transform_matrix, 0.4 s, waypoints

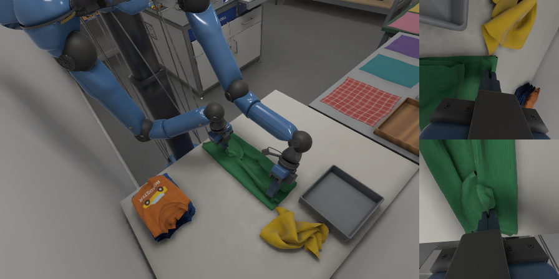R 327 74 51, -1 8 -100, 0 -100 -8, 5. L 614 60 38, 7 -61 -79, 0 -79 62, 4. Base. Camera 790 -222 796, -56 28 -78, 61 78 -16
right matrix: 1.000 -0.003 -0.005 0.327 -0.002 -0.997 0.078 0.074 -0.005 -0.078 -0.997 0.051; gripper: 0.005
left matrix: 0.997 0.001 0.074 0.614 0.046 -0.788 -0.614 0.060 0.057 0.616 -0.786 0.038; gripper: 0.004
base: 0.000 0.000 0.000

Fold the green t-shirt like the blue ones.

right matrix: 1.000 -0.003 -0.005 0.327 -0.002 -0.997 0.076 0.065 -0.005 -0.076 -0.997 0.037; gripper: 0.006
left matrix: 0.997 0.001 0.075 0.615 0.047 -0.787 -0.615 0.051 0.058 0.617 -0.785 0.030; gripper: 0.006
